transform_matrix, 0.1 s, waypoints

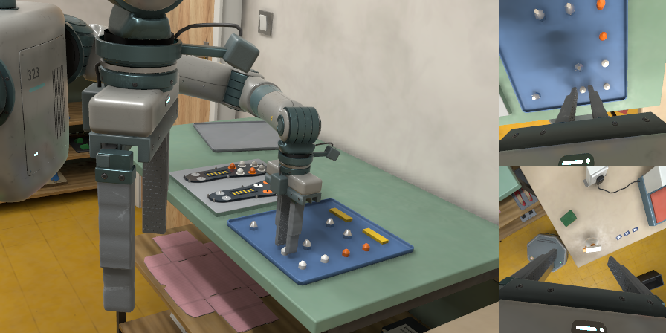R 394 -456 321, 0 0 -100, 0 -100 0, 128. L 565 135 29, 0 0 -100, 57 -82 0, 27. Base. Camera 503 -921 595, -2 93 -36, 100 5 7
right matrix: 1.000 0.000 -0.002 0.394 0.000 -1.000 0.003 -0.456 -0.002 -0.003 -1.000 0.321; gripper: 0.128
left matrix: 0.820 0.572 -0.002 0.565 0.572 -0.820 0.002 0.135 0.000 -0.003 -1.000 0.029; gripper: 0.027
base: 0.000 0.000 0.000

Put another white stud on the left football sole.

right matrix: 1.000 0.000 -0.001 0.394 0.000 -1.000 0.001 -0.456 -0.001 -0.001 -1.000 0.321
left matrix: 0.819 0.573 -0.005 0.565 0.573 -0.819 0.005 0.134 -0.001 -0.007 -1.000 0.021
base: 0.000 -0.001 0.000
